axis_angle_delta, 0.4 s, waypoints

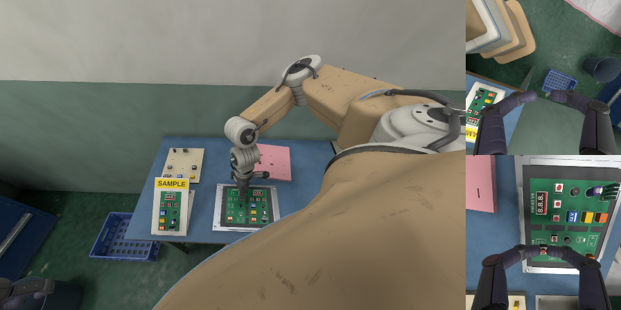R 269 -258 52, 0 -1 -100, -74 68 -1, 6, tips 0 -12 129, 0 11 130. L 320 288 200, 0 0 -100, 31 95 0, 19, tips 0 18 130, 0 -17 130. Base. Head -40 53. Camera 74 -47 660, 46 -39 -80, -64 -77 0

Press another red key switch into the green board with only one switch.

right position: -0.1 3.1 -2.5; rotation: 0.93 -0.04 0.36 0.4; gripper: 0.0; thumb: 0.0 1.5 -1.0; index: 0.0 -2.4 -1.8
left position: 0.0 0.0 0.0; rotation: -0.94 0.35 0.00 0.3; gripper: 1.9; thumb: 0.0 0.0 0.0; index: 0.0 0.0 0.0
base: 0.0 0.0 0.0
head: 0.1 0.0
